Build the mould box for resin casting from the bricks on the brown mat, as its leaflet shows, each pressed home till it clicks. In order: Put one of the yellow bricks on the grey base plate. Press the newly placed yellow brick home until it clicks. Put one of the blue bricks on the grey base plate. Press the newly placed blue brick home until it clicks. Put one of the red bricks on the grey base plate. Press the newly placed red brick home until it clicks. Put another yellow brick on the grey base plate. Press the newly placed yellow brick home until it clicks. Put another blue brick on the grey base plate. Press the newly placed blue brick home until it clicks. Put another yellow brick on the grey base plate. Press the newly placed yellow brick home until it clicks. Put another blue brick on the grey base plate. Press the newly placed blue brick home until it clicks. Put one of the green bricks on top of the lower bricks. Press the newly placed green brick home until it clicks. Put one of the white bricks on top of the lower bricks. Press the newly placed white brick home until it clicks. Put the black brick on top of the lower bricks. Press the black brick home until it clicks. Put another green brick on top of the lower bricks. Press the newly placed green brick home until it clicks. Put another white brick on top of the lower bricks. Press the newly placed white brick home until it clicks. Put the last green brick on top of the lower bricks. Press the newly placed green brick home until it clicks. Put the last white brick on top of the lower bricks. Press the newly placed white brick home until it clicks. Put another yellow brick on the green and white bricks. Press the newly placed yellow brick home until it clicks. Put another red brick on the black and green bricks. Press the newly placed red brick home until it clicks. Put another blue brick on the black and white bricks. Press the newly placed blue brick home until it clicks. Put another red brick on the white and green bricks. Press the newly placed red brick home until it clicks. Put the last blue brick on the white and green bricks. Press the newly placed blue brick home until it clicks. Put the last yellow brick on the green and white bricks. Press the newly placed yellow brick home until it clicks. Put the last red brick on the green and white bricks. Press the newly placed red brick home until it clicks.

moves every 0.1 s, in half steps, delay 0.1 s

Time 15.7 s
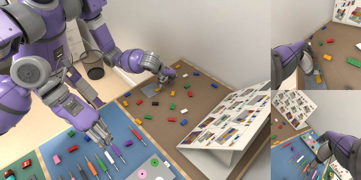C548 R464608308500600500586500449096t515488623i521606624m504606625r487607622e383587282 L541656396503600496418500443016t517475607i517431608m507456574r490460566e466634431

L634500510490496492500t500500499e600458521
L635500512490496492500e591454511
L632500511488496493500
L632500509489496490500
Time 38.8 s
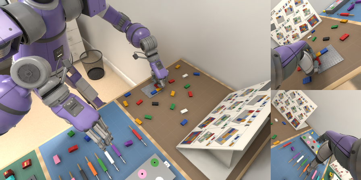C548 R464608308500600500586500449096t515488623i521606624m504606625r487607622e383587282 L523662401500600500442500582003t518466606i518440608m507457574r490460566e472614486

L497534503
L495534503i499499502
hold
Lt500500502i500499502r500500499
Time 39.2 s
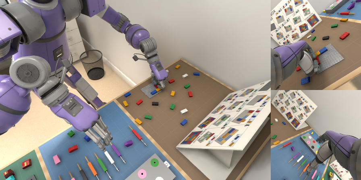C548 R464608308500600500586500449096t515488623i521606624m504606625r487607622e383587282 L523663401502600499442502581001t518465604i519441605m507457574r490460566e472614486

Lt500498501i500501501m500500497r500500497
Lt500497501i500502501
Lt500497501m500500497r500500497
Li500502502m500500497r500500497
L495520503m500500497
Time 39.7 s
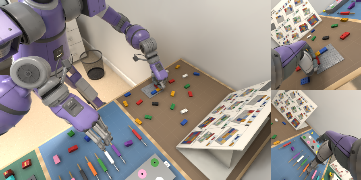C548 R464608308500600500586500449096t515488623i521606624m504606625r487607622e383587282 L523663401502600499442502581000t518462602i519442603m507457571r490460563e472614486

L497512503m500500497r500500497
L498506500m500500497
L498502500m500500497r500499497
L498500500t500500501i500501502m500500497r500499497
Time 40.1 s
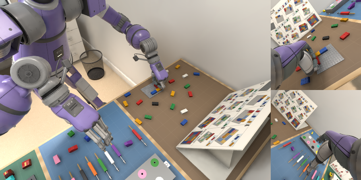C548 R464608308500600500586500449096t515488623i521606624m504606625r487607622e383587282 L523663400501600500442501581000t518461603i519443604m507457567r490459560e472614485

Lt500502501i500500502m500499498r500499498
Lt500505502i499496503m500500506r500501506
Lt500505502i499495503r500501506
Lt500505502i499493504m500500506r500501506
